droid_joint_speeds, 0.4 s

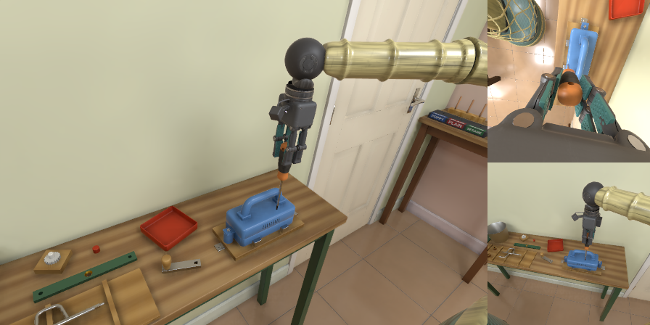R joints 138 59 55 118 -65 -85 -28, 610 -292 1151, 0 2 -100, 98 -19 0, 33. Torso joints 644. Base. Camera 191 196 1514, 65 -54 -53, -60 -80 7

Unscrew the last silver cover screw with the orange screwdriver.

[0.11, -0.26, -0.16, 0.01, 0.13, 0.20, 1.92, 1.00, 0.001, 0.000, 0.000, 0.000]
